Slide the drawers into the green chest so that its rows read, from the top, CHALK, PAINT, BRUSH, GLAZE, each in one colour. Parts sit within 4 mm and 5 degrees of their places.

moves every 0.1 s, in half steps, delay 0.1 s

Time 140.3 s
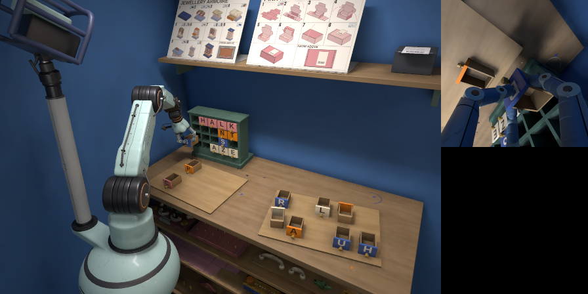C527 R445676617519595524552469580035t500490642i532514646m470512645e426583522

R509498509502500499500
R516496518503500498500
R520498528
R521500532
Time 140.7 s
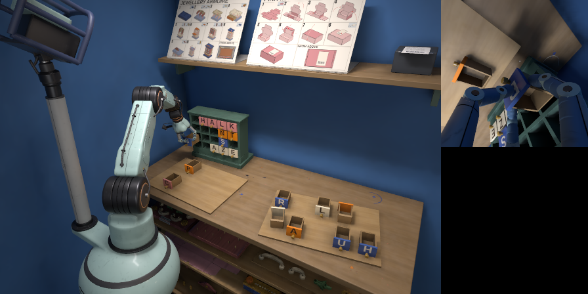C527 R447675620519595526551468580035t500490642i532514646m470512645e427586524

R524502537
R524502537
R521500532m523497492
R515500521
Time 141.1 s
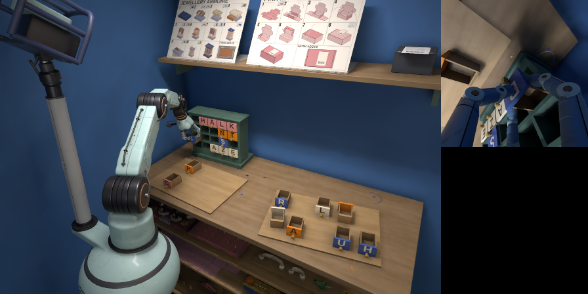C527 R452676627519595525551468580035t500490642i532514646m470512645e429595529

R508500511i477496493
Rm523496492
hold
hold
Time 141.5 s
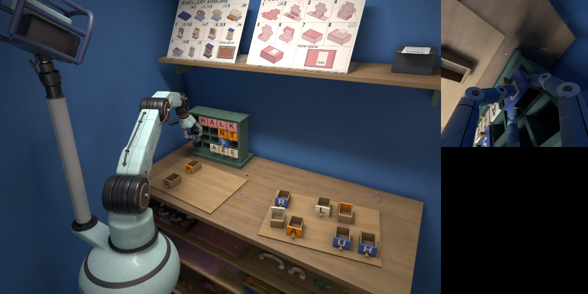C527 R453676630519595526551468580035t500491642i532514646m470513645e429598530

Rt500501499i488497497m511497497
Rt500499500i499500500m501500500
Rt500498500i502501500m498501500
Rt500496500i503502500m497502500
Rt500482502i508506500m492507500
Rt500472504i513511500m486512500
Rt500474504i509509501m491509501
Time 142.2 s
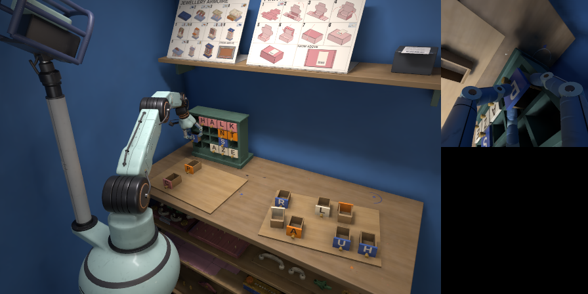C527 R453676630519595526551468580052t500479643i538518646m464517646e429597530

Rt500484502i502504500m498504500
Rt500493501i495499500m505499500
Rt500497500i493497500m505498500
R496500495i495498500
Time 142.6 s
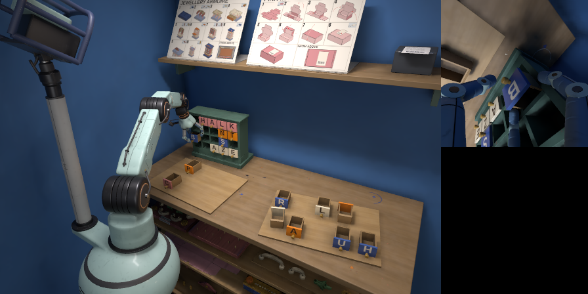C527 R453676630519595526551468580074t500458646i541523646m460523646e429597530

R489500485t500499500
R482500476
R478498469
R486502463500502500500
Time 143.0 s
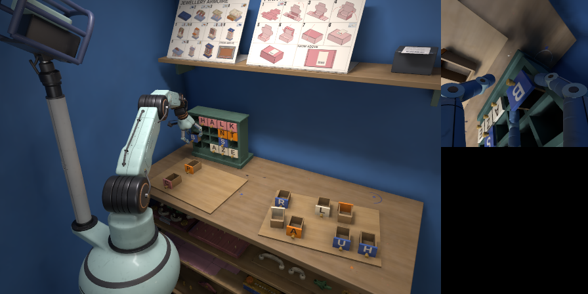C527 R451676626520595526551468579071t500457646i538522646m462522646e428591527

R499506461503506500500
R516510464506508498500
R530514470509508499500
R535510490507506500500
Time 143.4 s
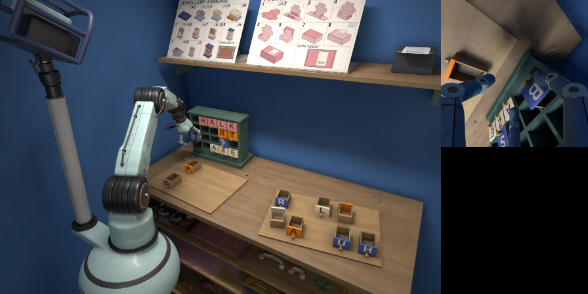C527 R452677618522593529554464576071t500457646i538522646m462522646e429583521

R531502515503504500500
R523500528
R518500531
R513502525
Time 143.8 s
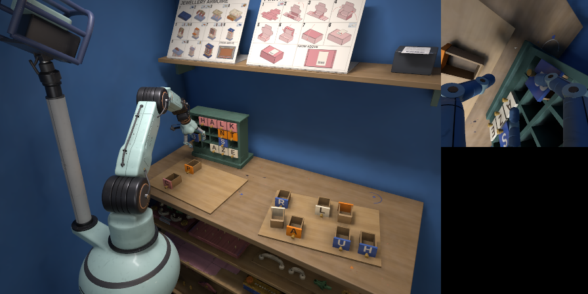C527 R458678621522593530556463574071t500457646i538522646m462522646e431588524

R509500516
R505500511
hold
hold
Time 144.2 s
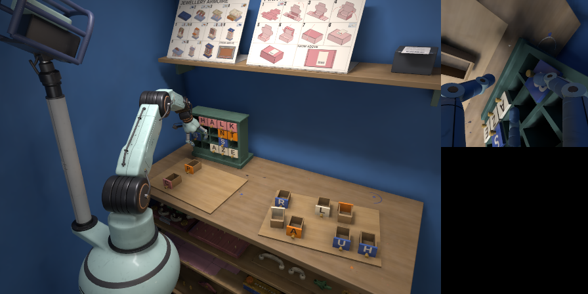C527 R459678624522593530556463574069t500457646i537519646m462522646e432590525

Ri501503500
Ri501504500
R495502494
R485500479i501505501
R488500452
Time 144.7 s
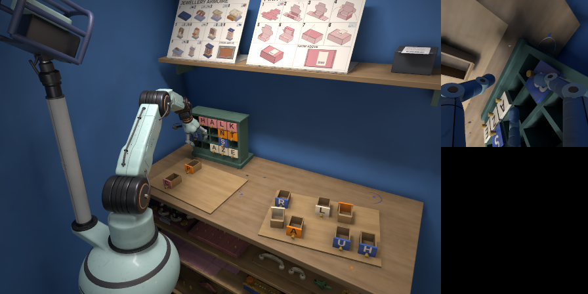C527 R458678622522593530556463574071t500457646i537523646m462522646e431588524

R506500424i500499500
R537502409498498501500
R567502405497496500500
R585504409497496500500
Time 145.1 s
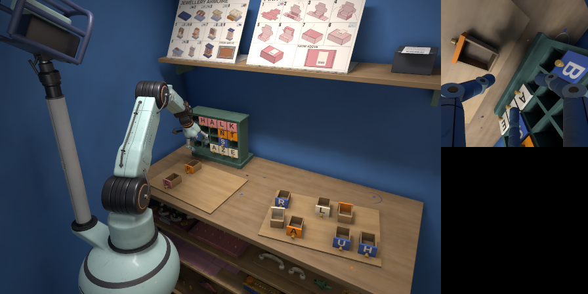C527 R465679604522593530555463575071t500457646i538522646m462522646e435575514

R591506411498496501500
R594506412498496501500
R595504413497496500500
R595504416497496500500
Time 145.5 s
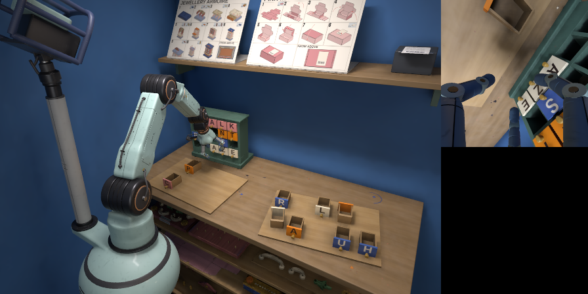C527 R485680585520593531552463577071t500457646i538522646m462522646e444569504

R597504415
R599504416498496501500
R597504415496496501500
R595506416497496500500
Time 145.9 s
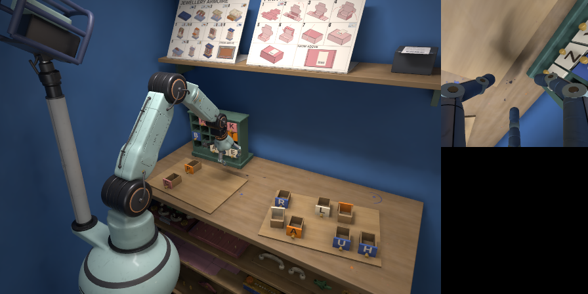C527 R505681567518594530551465579071t500457646i538522646m462522646e453567495

R597506415497496500500
R597504415497496500500
R597504415497496500500
R594506415497496500500
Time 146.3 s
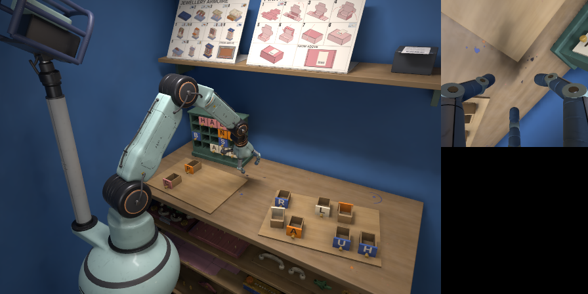C527 R526682548517594529548466581071t500457646i538522646m462522646e463568488

R595506413497496500500
R595506413497496500500
R595506416498496501500
R595506416500496500500
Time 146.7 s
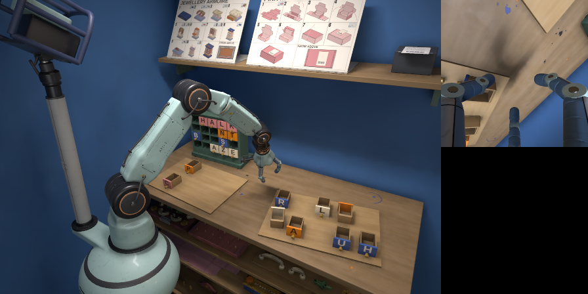C527 R547683529515595529546467583071t500457646i538522646m462522646e475573480

R595504416499496498500
R597504415497496500500
R595506416497496500500
R595508416499496498500
